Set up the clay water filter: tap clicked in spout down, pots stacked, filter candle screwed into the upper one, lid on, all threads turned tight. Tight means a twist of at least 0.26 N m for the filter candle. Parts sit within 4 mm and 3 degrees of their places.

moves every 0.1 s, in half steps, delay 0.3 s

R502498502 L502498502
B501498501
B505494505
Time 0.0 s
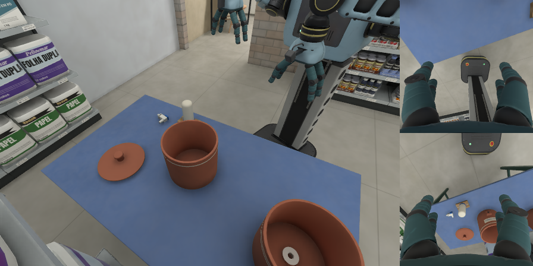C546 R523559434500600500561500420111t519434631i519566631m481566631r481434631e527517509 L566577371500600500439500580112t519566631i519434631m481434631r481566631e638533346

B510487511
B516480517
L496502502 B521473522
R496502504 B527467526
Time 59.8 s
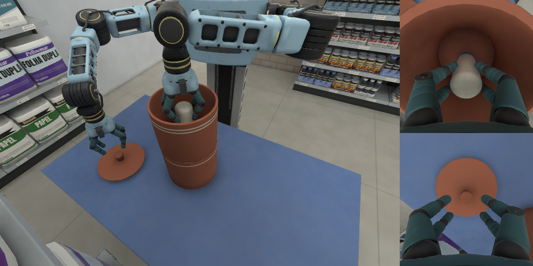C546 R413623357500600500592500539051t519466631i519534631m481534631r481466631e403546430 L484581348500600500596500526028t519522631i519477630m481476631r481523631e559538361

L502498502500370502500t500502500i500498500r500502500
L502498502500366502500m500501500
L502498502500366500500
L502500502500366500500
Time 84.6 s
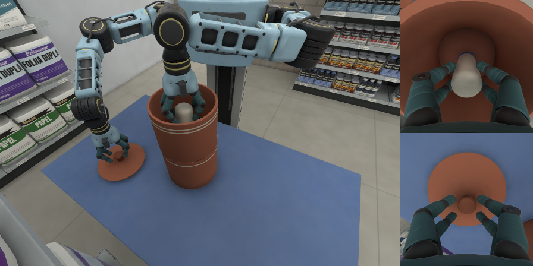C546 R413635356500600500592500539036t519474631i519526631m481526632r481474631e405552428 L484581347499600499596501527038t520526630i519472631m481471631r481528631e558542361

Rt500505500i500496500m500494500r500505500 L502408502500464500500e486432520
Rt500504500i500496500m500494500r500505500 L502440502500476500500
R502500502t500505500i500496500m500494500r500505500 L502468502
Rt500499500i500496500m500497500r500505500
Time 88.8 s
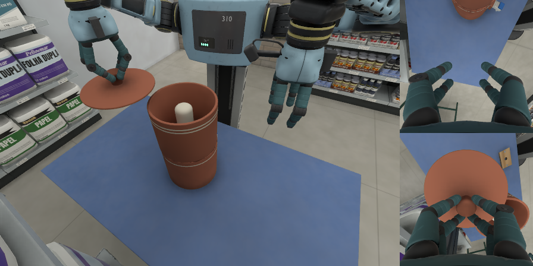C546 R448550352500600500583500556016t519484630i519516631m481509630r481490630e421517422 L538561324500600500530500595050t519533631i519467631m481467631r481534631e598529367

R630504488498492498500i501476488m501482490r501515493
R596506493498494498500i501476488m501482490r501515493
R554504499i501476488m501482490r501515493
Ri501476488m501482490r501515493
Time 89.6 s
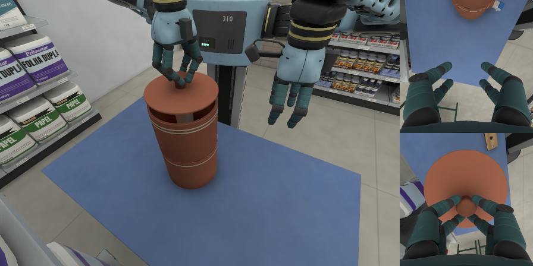C546 R485552347500600500579500562016t519484630i519516631m481509630r481490630e444515410 L539561324500600500530500595050t519533631i519467631m481467631r481534631e598529367

Ri502476488m502482490r502514493
Ri502476488m502482490r502514493
R496492508i502476488m502482490r502514493 L496496506
Ri502476488m502482491r502514494 L496496508
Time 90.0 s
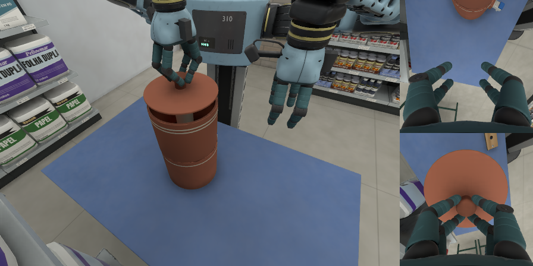C546 R485552347500600500579500562016t519484630i519516631m481509630r481490630e444515410 L538561324500600500530500595050t519533631i519467631m481467631r481534631e598529367

R496490508i502476488m502483491r502514494
Ri502476488m502483491r502514494
Ri502476487m502482490r502514493
R498492504i502476487m502482490r502514493
Ri502476487m502483490r502514493
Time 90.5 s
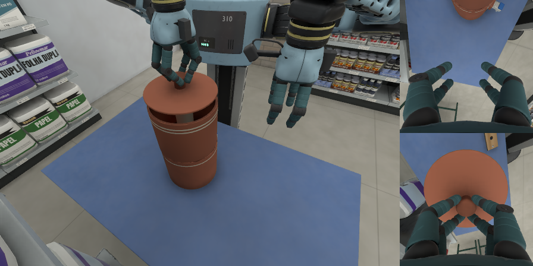C546 R484552347500600500579500562016t519484630i519516631m481509630r481490630e444515410 L538561325500600500530500595050t519533631i519467631m481467631r481534631e598529367

Ri502476488m502483491r502514493
Ri502476488m502483491r502514493
Ri502476488m502483491r502514493
Ri502476488m502483491r502514494
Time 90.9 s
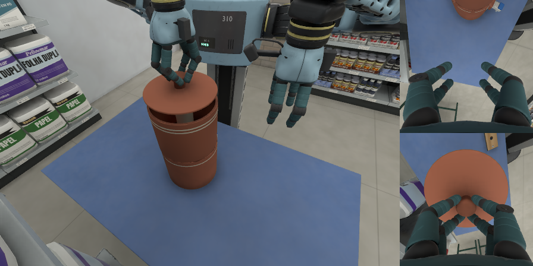C546 R484552347500600500579500562016t519484630i519516630m481509630r481490630e444515410 L538561325500600500530500595050t519533631i519467631m481467631r481534631e598529367

Ri502476488m502483491r502514494
Ri502476488m502483491r502514494
Ri502476488m502483491r502514493
Ri502476488m502483491r502514493
Ri502476488m502483491r502514493
R500498506i502476488m502483491r502514494
R500506506498500500500i502476488m502483491r502514494
R500516504496500498500i502476488m502483491r502514494
R500522504i502476488m502483491r502514493
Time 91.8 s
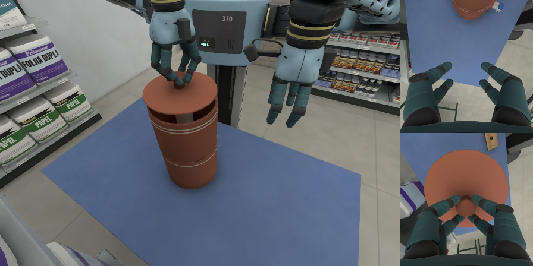C546 R484552347500600500579500562016t519484630i519516630m481509630r481490630e444515410 L538561325500600500530500595050t519533631i519467631m481467631r481534631e598529367

R500524504t498517492i502476488m502483491r502514493
R502522504i502476488m502483491r503514493
R502516504i502476488m502483491r503514494
R502510504i502476488m502483491r503513494
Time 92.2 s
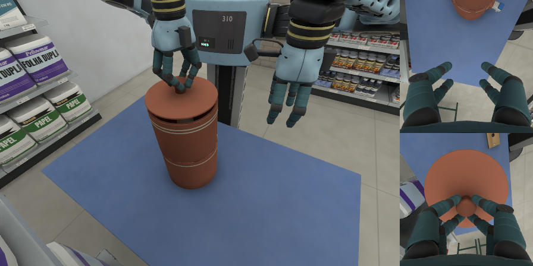C546 R484555347501600498579500562016t519484630i519516630m481509630r481490630e442516410 L538561325500600500530500595050t519533631i519467631m481467631r481534631e598529367

Ri502476488m502483491r503513494
Ri502476488m503483491r503513494
Ri502476488m503483491r503513494
R498498504i502476488m503483491r503513494 L498498502
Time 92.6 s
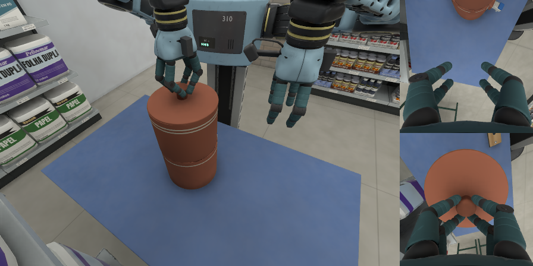C546 R485559347501600498579500562016t519484630i519516630m481509630r481490630e440518410 L538561325500600500530500595050t519533631i519467631m481467631r481534631e598529367

Ri502476488m503483491r503513494
Ri503476488m503483491r503513494
R498504504t499510496i502486494m502490495r502507497
R500502504t500501500i500499500m500499500r500501500
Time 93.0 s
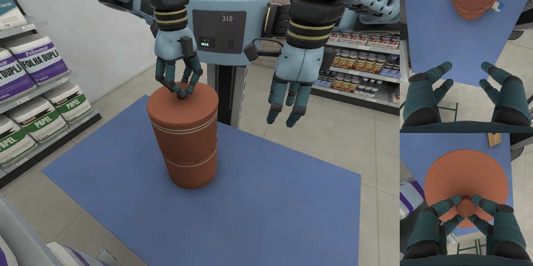C546 R485560347501600498579500562016t519484630i519516630m481509630r481490630e440518410 L538561325500600500530500595050t519533631i519467631m481467631r481534631e598529367

R500498504t500498500i500502500m500502500r500498500
R500496504t500496500i500504500m500504500r500496500
R500486504t499491500i500509500m500515500r500486500
R498468506t499485500i500516500m500523500r500479500
R492448518i500512500m500518500r500481500
R481438538t500496500i500505500m500509500r500491500
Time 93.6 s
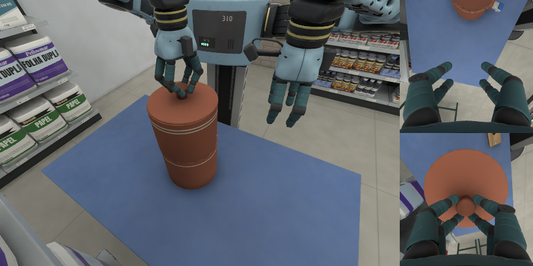C546 R485559347501600498579500562024t520480631i519520631m481512630r481487630e440518410 L538561325500600500530500595050t519533631i519467631m481467631r481534631e598529367

R467440566r500498500
R453454591
R449470599
R455484585t500501500
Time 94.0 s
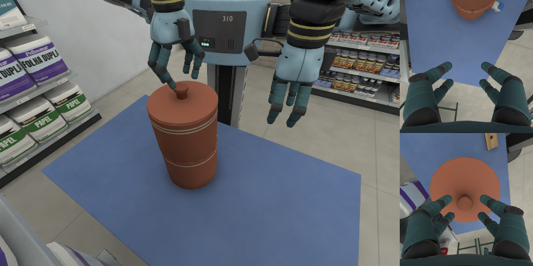C546 R483551350501600498579500562047t519468631i519531631m481530631r481469631e440515412 L538561325500600500530500595050t519533631i519467631m481467631r481534631e598529367

R469490560
R486496532
hold
hold
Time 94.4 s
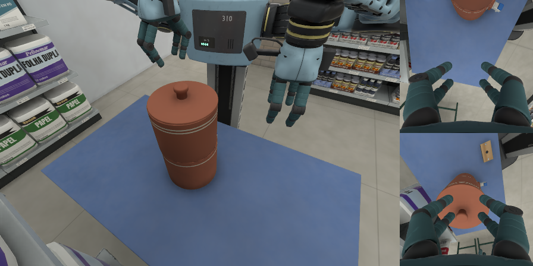C546 R476546363501600497579501561045t519469631i519531631m481530631r481470631e428512421 L538561325500600500530500595050t519533631i519467631m481467631r481534631e598529367

hold
hold
hold
hold
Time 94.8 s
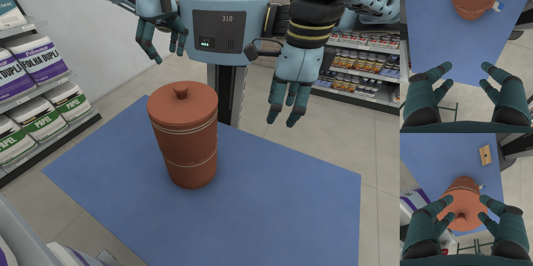C546 R475546367501600498579500562044t519470631i519531631m481530631r481470631e425512423 L538561325500600500530500595050t519533631i519467631m481467631r481534631e598529367

hold
hold
hold
hold
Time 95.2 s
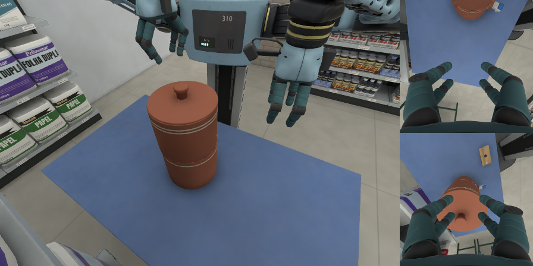C546 R475546367501600498579500562044t519470631i519531631m481530631r481470631e425512423 L538561325500600500530500595050t519533631i519467631m481467631r481534631e598529367

hold
hold
hold
hold
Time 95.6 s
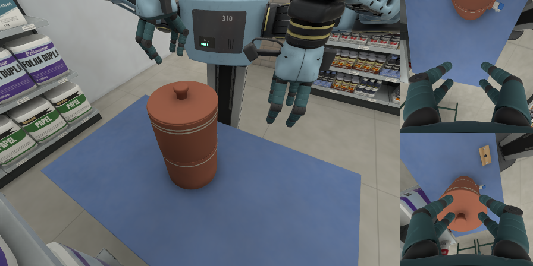C546 R475546367501600498579500562044t519470631i519531631m481530631r481470631e425512423 L538561325500600500530500595050t519533631i519467631m481467631r481534631e598529367

done
